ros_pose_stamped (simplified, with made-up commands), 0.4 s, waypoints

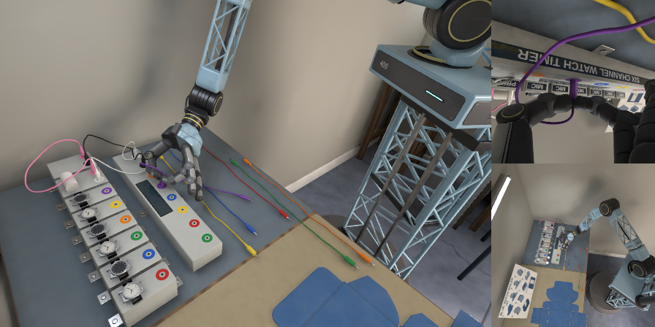R 816 41 74, 52 67 -53, -79 61 -1, 0, tips 0 -12 156, 30 115 165, 0 10 158, -30 115 165. Base. Camera 756 661 612, -22 -76 -61, -97 21 9
pose: {position: {x: 0.8162, y: 0.0411, z: 0.0736}, orientation: {x: -0.390, y: 0.784, z: 0.208, w: 0.436}}
gripper: {position: 0.0000}
thumb: {thumb_x: 0.0000, thumb_y: -0.0124, thumb_z: 0.1561}
index: {index_x: 0.0303, index_y: 0.1152, index_z: 0.1646}
middle: {middle_x: 0.0000, middle_y: 0.0095, middle_z: 0.1582}
ring: {ring_x: -0.0303, ring_y: 0.1151, ring_z: 0.1646}
base: {forward: 0.0000, left: 0.0000, turn_left: 0.000}

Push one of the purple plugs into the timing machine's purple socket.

pose: {position: {x: 0.8147, y: 0.0407, z: 0.0566}, orientation: {x: -0.393, y: 0.784, z: 0.209, w: 0.433}}
gripper: {position: 0.0005}
thumb: {thumb_x: 0.0000, thumb_y: 0.0069, thumb_z: 0.1437}
index: {index_x: 0.0303, index_y: 0.1024, index_z: 0.1732}
middle: {middle_x: 0.0000, middle_y: -0.0205, middle_z: 0.1371}
ring: {ring_x: -0.0303, ring_y: 0.1024, ring_z: 0.1731}
base: {forward: 0.0005, left: 0.0000, turn_left: 0.000}
